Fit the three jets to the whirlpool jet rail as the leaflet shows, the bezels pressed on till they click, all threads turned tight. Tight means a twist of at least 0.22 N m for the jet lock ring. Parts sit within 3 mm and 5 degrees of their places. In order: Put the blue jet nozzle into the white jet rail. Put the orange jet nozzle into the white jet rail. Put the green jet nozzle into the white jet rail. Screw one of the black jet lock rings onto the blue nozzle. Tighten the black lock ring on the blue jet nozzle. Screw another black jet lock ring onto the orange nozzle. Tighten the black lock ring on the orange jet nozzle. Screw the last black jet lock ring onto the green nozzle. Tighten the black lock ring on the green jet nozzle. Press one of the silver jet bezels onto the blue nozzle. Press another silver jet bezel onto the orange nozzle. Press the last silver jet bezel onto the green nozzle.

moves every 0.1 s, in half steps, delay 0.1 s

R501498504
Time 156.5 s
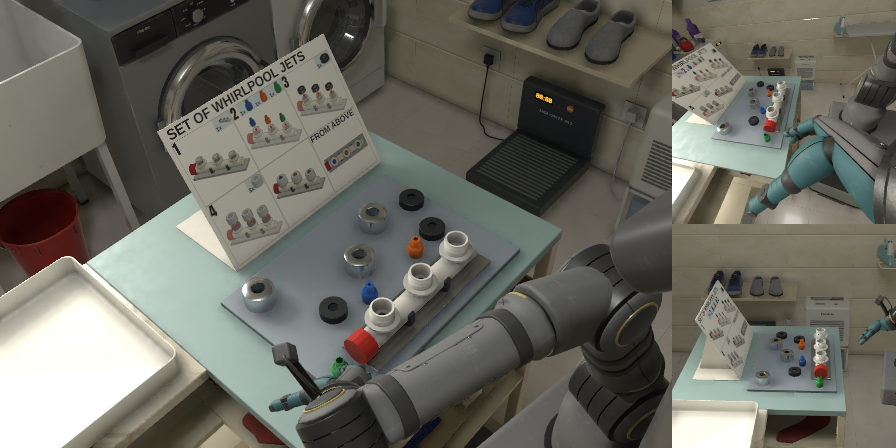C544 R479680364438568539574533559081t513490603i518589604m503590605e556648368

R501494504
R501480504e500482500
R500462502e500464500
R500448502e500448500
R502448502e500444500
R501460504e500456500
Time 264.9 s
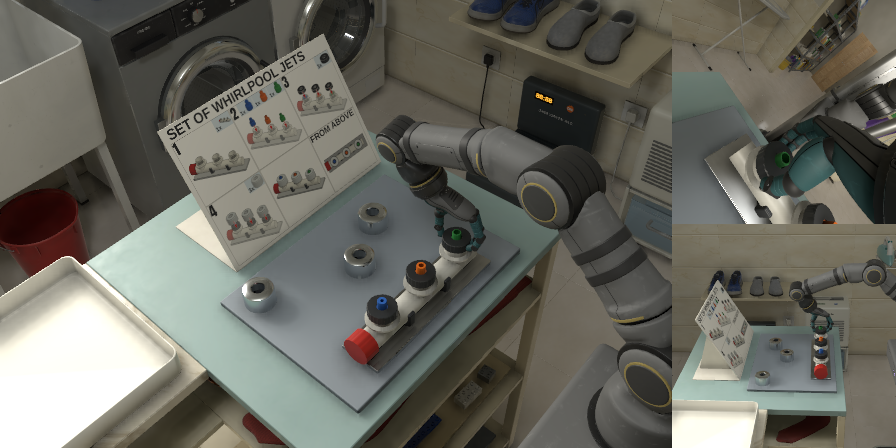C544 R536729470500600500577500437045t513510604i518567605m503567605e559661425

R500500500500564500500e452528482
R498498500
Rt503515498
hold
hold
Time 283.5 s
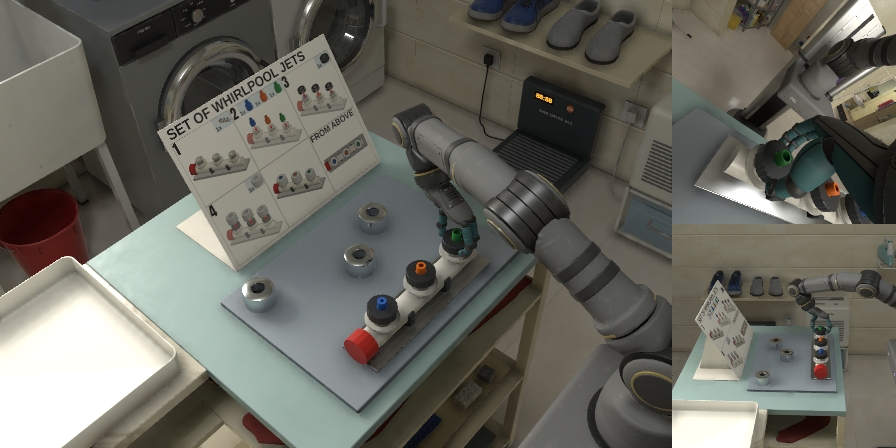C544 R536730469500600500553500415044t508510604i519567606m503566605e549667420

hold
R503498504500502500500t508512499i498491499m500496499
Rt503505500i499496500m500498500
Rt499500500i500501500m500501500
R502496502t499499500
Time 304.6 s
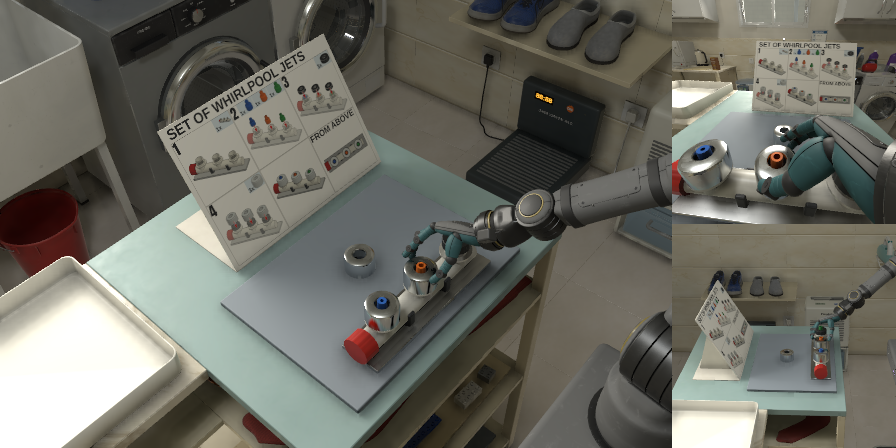C544 R519725452441573465448498585059t514507605i518579607m502577605e623654418

R435470601491468508500t499485499i500508498m501510500
R424498619491464508500i500505498
R421522626491460506500t500498500i500503499m501501500
R423542624493460505500m501498500
R437568601494468503500
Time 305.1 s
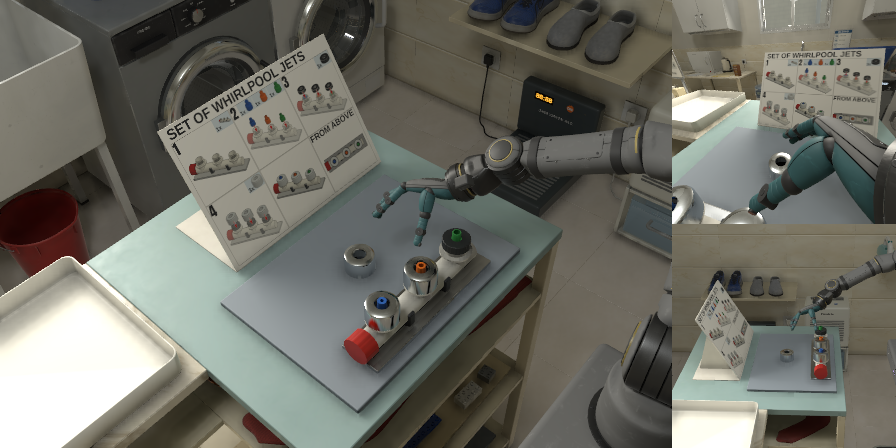C544 R508718470447568450431499573081t513491604i518586605m503589606e612662432

R454588571496480503500
R475592539
R487582519
R495554507i500499500
R498530502
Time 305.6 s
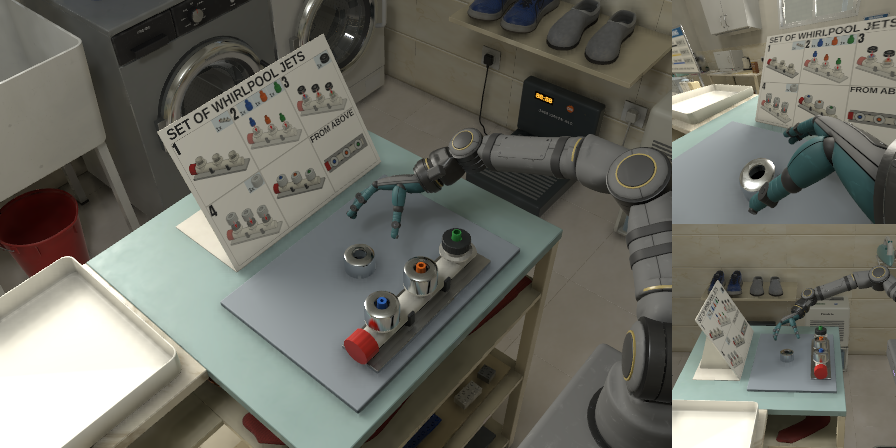C544 R499734484454566440421500562081t513491604i518588604m504587606e597683446

Ri500499500
hold
hold
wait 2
R491514485t500505501i500499500m500496500
R481528473i500499500
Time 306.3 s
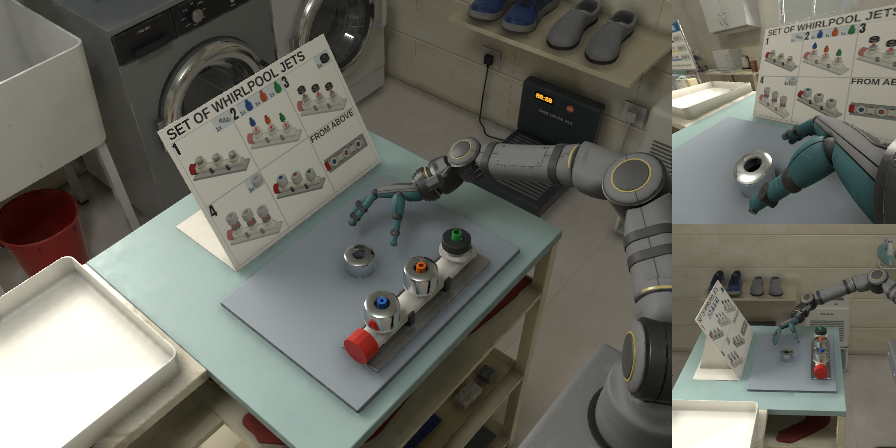C544 R499737484453566441422500562081t513492604i518583606m504587606e597683446

R473538464t500506500i500500499m500496500
R471540465i500503499m500496500
R474536466t500503500m500496500
R479530471t500504500i500505498m500496500
R486520480t500505500i500508498m500495500
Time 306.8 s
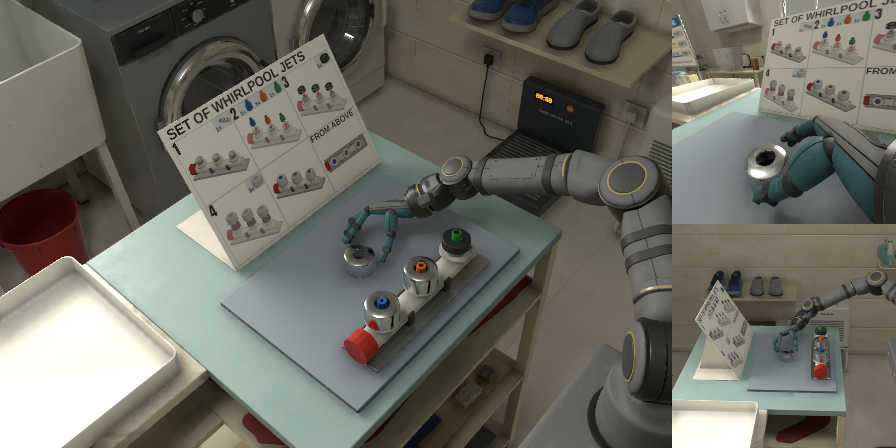C544 R494744478453566441422500562068t513499605i518579607m504580606e595686447

Rm500495500
R497504496t499504500m500495500
Rt499504500m500495500
Rt500504500m500495500
R500494500t500499500m499500500
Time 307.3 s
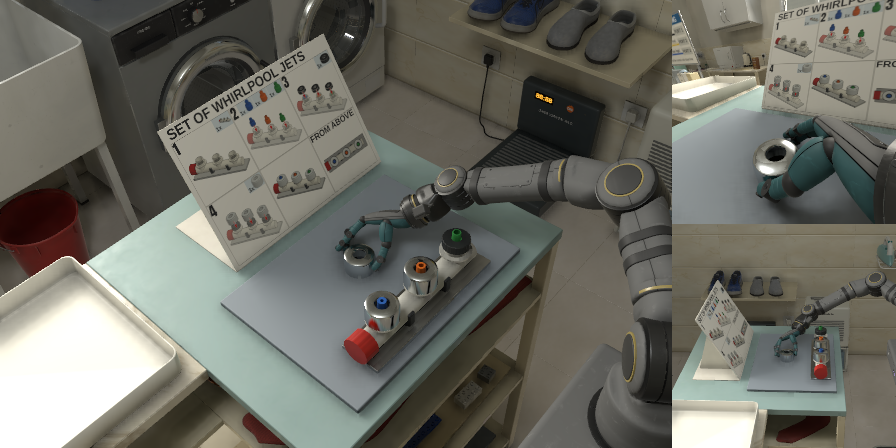C544 R493746476453566441422500562063t513505605i518587605m504574606e595686447

R500466500t500507500i500496501m500498499
R500432500t501514499i500491502m500496499
R500394500t501520498i500488503m500493499
R504370499t500516498m500492499
R522374496500508500500t500516498i500491501m501486499
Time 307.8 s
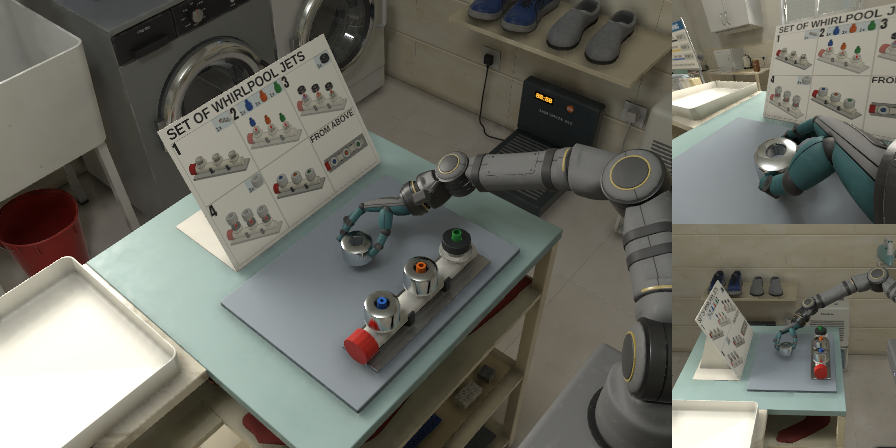C544 R493735476453566441422500562055t513510604i518579607m503575605e596681445

R543392492500518500500e553420458
R567426490500532500500
R583454487500542500500t500518497i499495500m500488498
R595476485498548500500
R603488483498550500500
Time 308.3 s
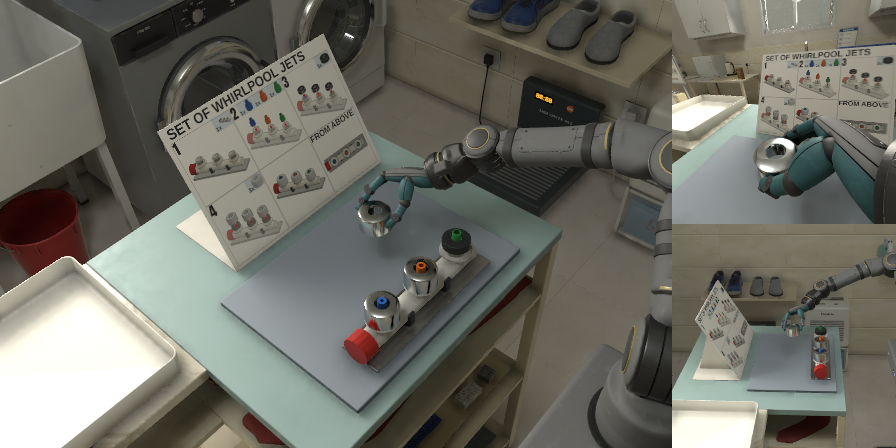C544 R505717474442566453437499577053t513509605i517576607m503574606e610662434

R605494483498552500500
R604498481500552500500
R602498481500552498500
R598500482500550498500
R585504485500546498500t499518498m501488498
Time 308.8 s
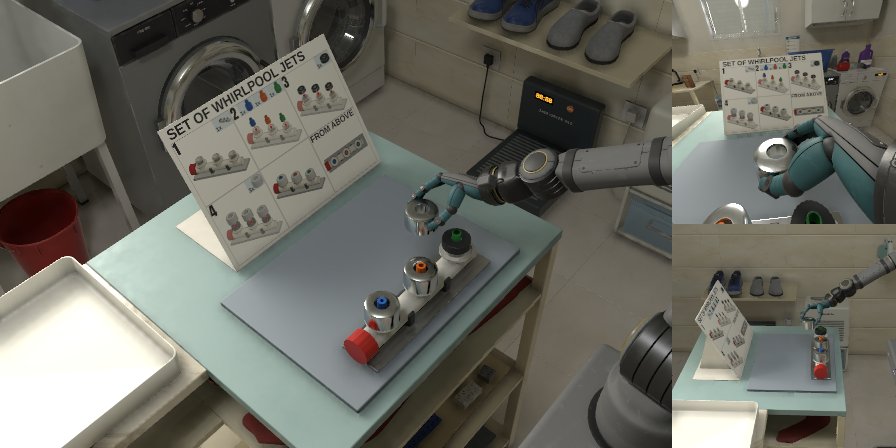C544 R525716472429566476468500595053t513509604i517576607m503574606e625653415

R569512488500540500500
R549524491498528500500
R535532494
R522528496
hold
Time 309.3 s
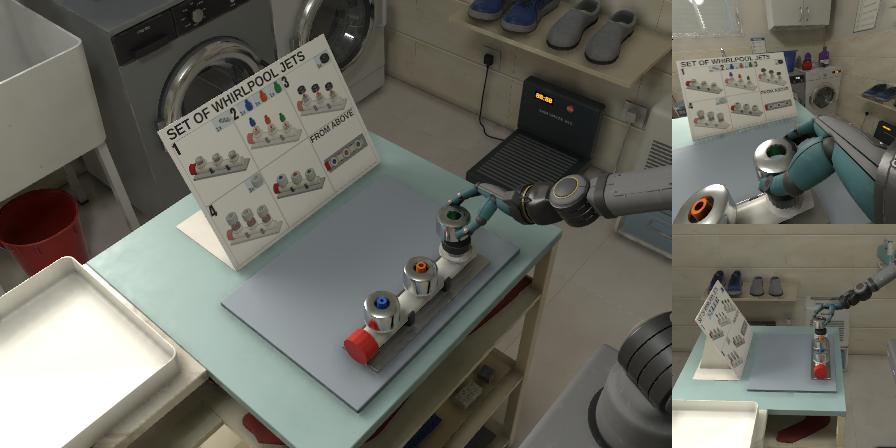C544 R536720470425566490486500599053t513509605i517576607m503574606e631653408

hold
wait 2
R498500502
Rt498518497i501496500
hold
hold
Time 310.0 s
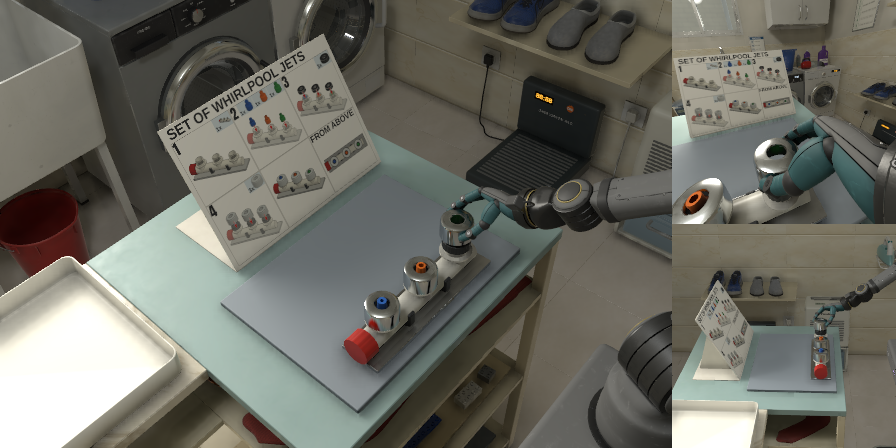C544 R536721470425566490486500599053t512509605i518576607m503574605e631654408

R500506498502500500500
R502514498504500499500
R501520496
R502522498t501517498i499496501
R500518500502500500500
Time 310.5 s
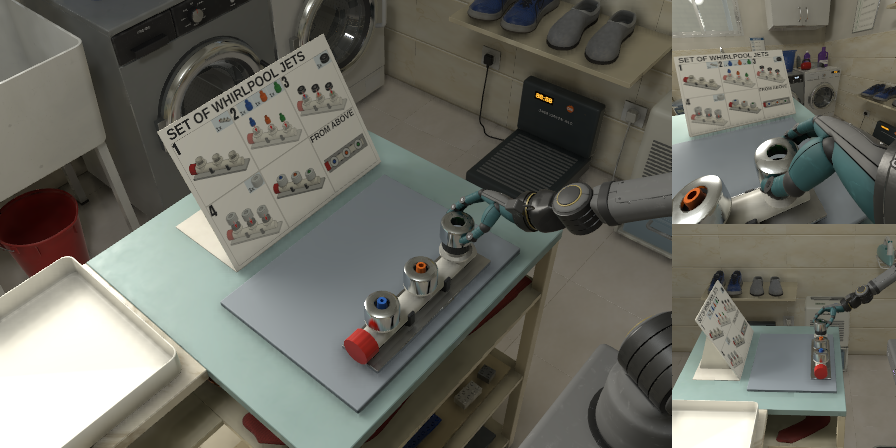C544 R537723469425566491486499599053t511510604i518576607m504575605e633656409

hold
hold
hold
R500500500
hold
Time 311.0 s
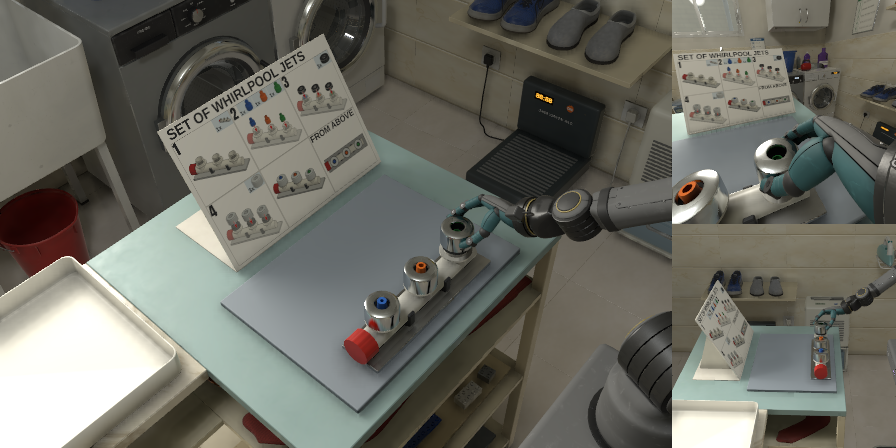C544 R537725469426566491486498599054t512509604i517576607m504574605e633657410

R500508500t502530493i500487500m501483497
R500524500t504543485i499476498m501478495
R498536500t505544484i499476498
R498538502t505545483i499476497m500476494
R498536502
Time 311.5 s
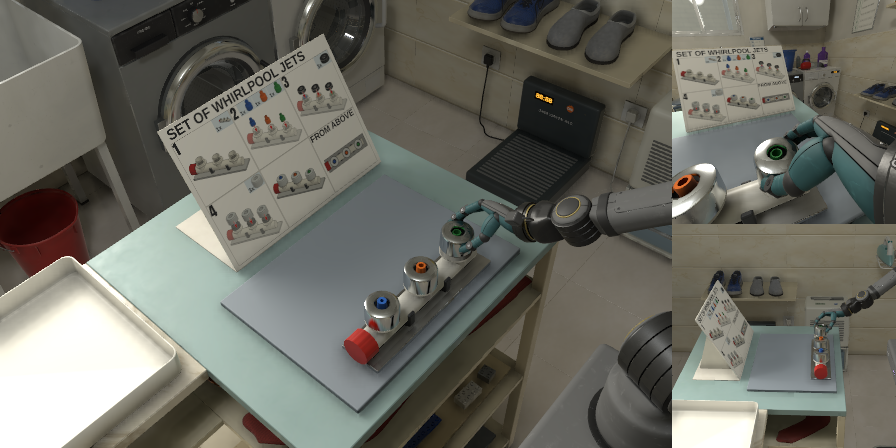C544 R537729469425566491486498599051t512510605i517574607m504574605e635661413

R500534502
R500530500
R498526500t502545482i499474497m500479496
R496518501
R494508501
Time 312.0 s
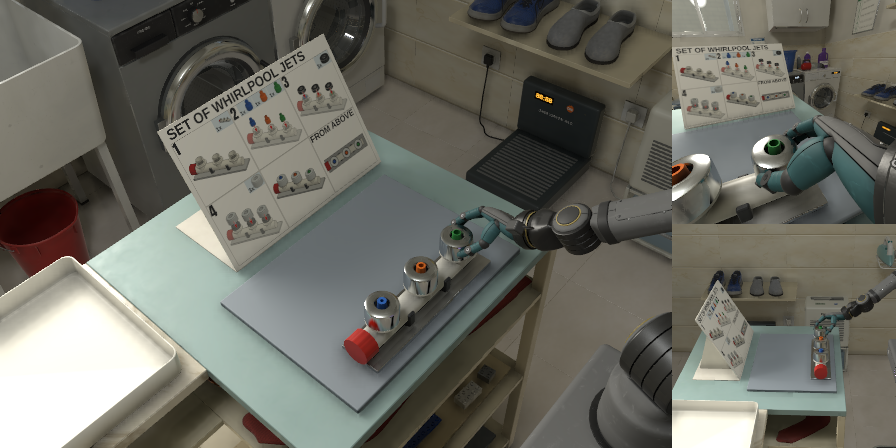C544 R537732469425566492486496599051t519511605i520574607m505573605e636664415

R494498501
R494490501
R494488501
hold
hold
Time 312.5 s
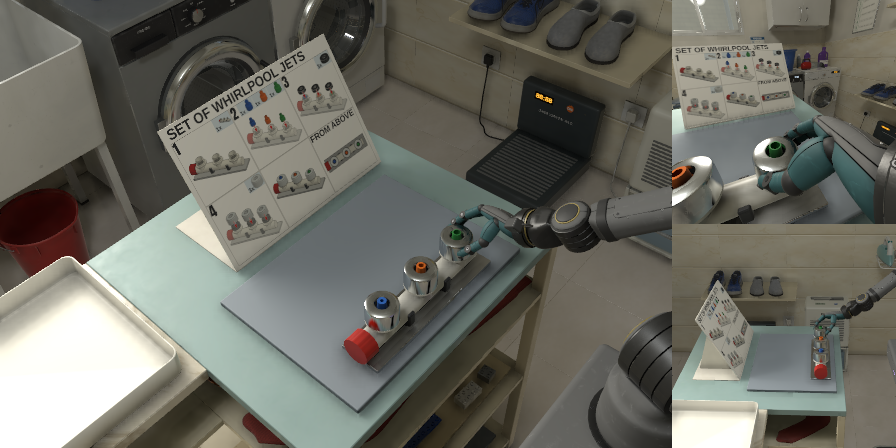C544 R537731469426566491486497599051t515510605i518574607m503573605e635662414

hold
hold
Rt505545482
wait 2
Rt502525495i500487500m501489499
R498494502t499500500i500499500m500499500
R498492502t500499500i500501500m500501500
R498488500t500499500i500502501m500502500
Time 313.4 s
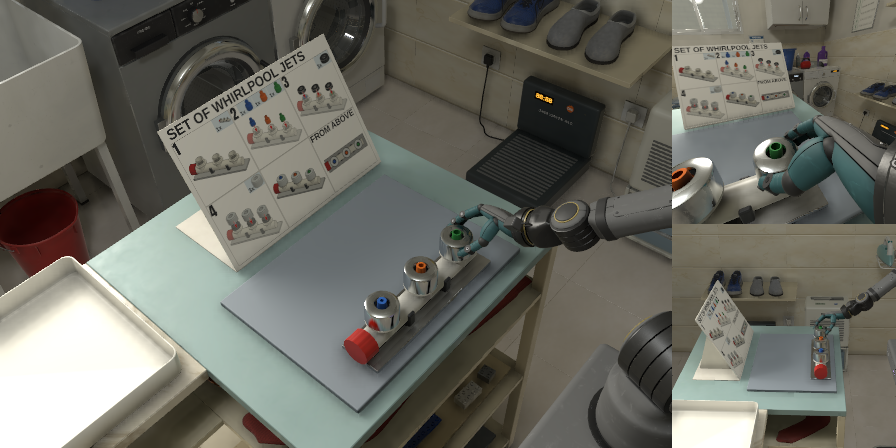C544 R537730469426566491487498599053t514509605i517575607m502574605e635661414

R500468500t501500500i500502501m500502500
R502446500t501499499i500502500m500503500
R504422497t500492499i500507498m501508500
R504406491t499484499i500509498m501512500
R507400484t499487500i501510497m501509500
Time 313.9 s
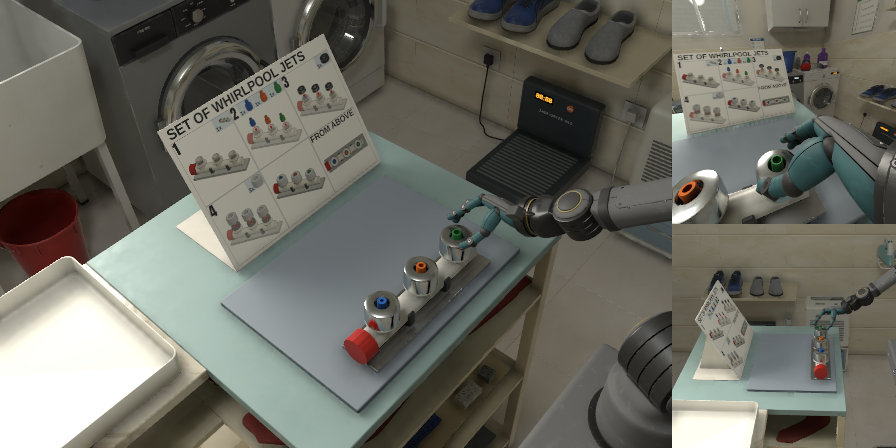C544 R537723469426566491486498599061t514505604i517578607m502579605e633655409

R511402480t499494500i501508498m501503500
R511418480m500498500
R509436484i500504499
R504462491m500498500
R503480495t500501500
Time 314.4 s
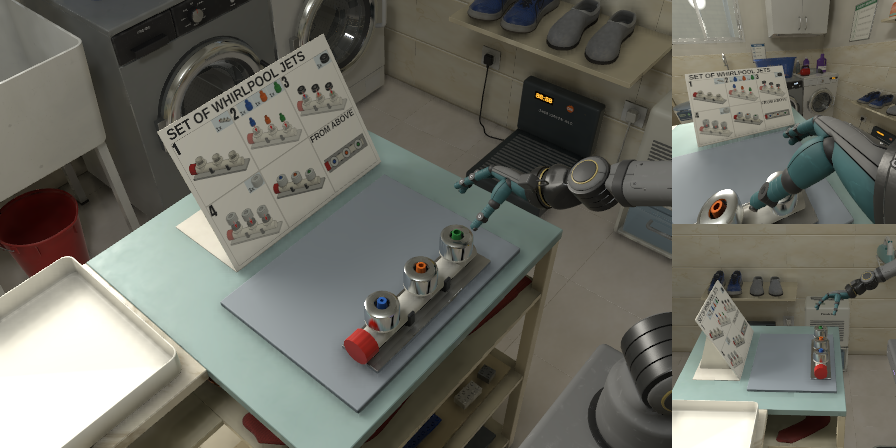C544 R539705466426566492487498599081t513493604i518588605m503585605e627645391

hold
Ri500498501
Ri500497501
Ri500496501
Ri500498500
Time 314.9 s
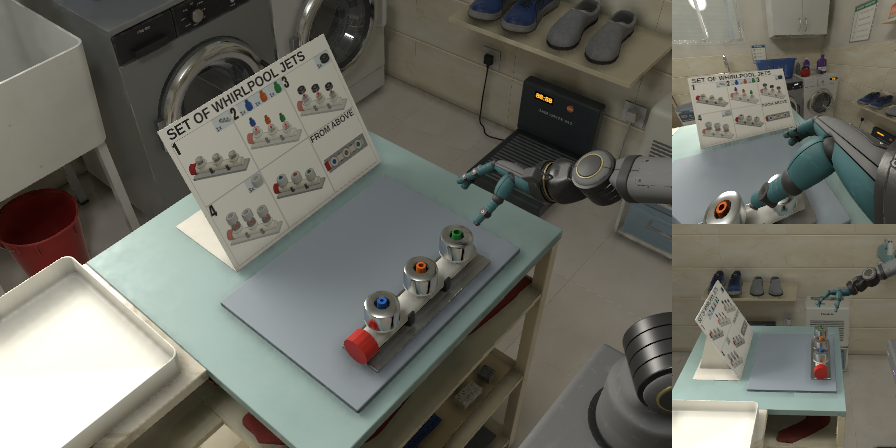C544 R540702465426566491486498599079t513494604i518586605m503585605e627644388

hold
hold
hold
hold
hold
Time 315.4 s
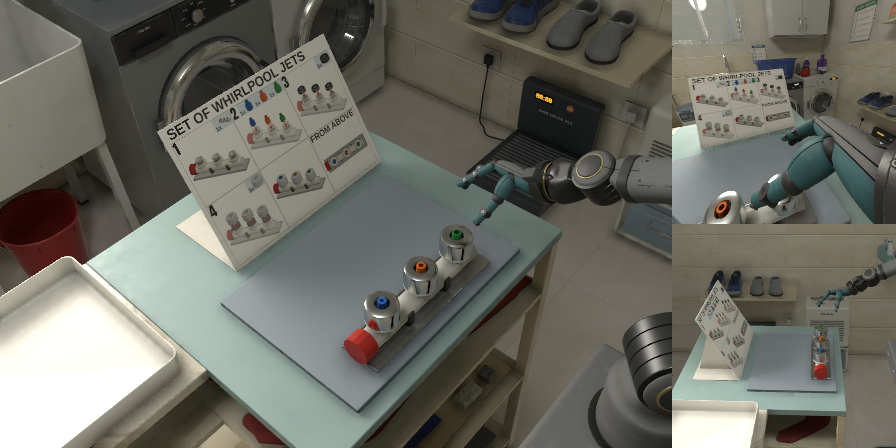C544 R540702465426566491486498599076t513494604i518581607m503585605e627644389

hold
hold
hold
hold
hold
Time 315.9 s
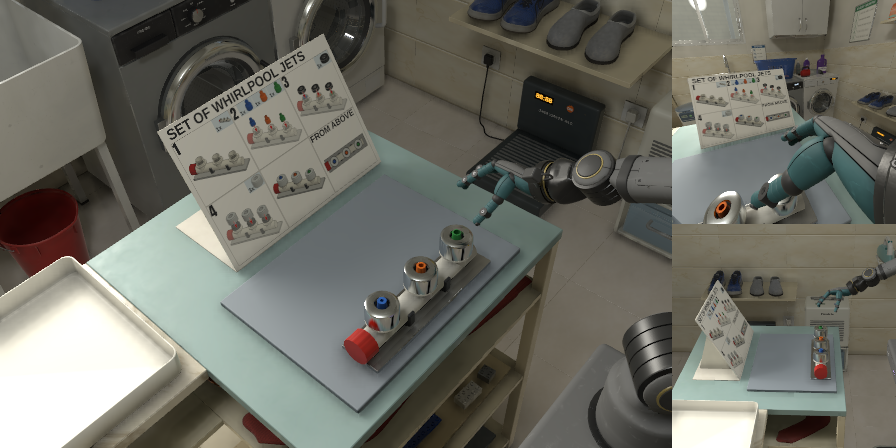C544 R540702465426566491486498599076t513494604i518581607m503585605e627644389

done
